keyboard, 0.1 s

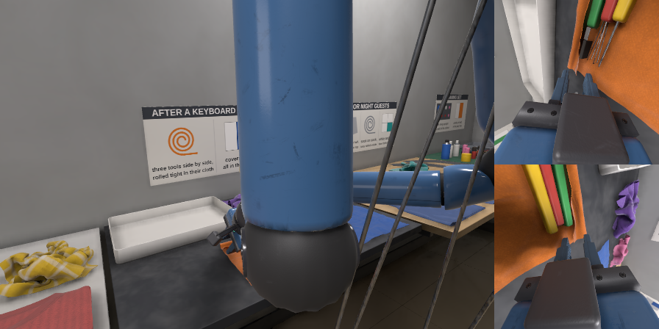R 131 348 763, -36 71 61, -36 -71 61, 28. L -60 348 656, -36 71 61, 36 71 -61, 30. Base. Camera 388, -1 20 98, 100 4 0

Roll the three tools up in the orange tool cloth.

R> f4 w1 x4 L> a1 f3 w2 x6
